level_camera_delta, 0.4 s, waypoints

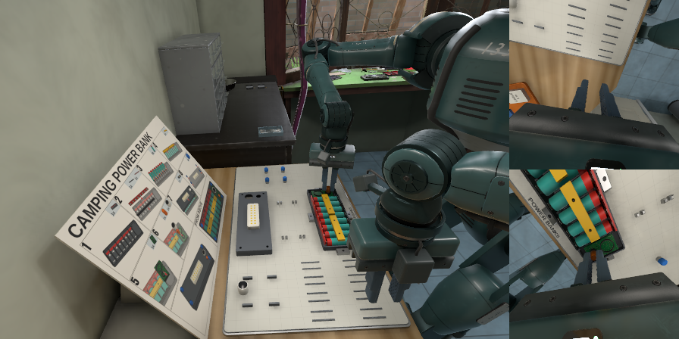R 183 454 643, 0 100 0, -97 0 25, 10. L 164 361 246, 0 100 0, 100 0 1, 23. Base. Camera 499, -3 52 85, 100 5 0

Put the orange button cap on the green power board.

R499508500500500500490
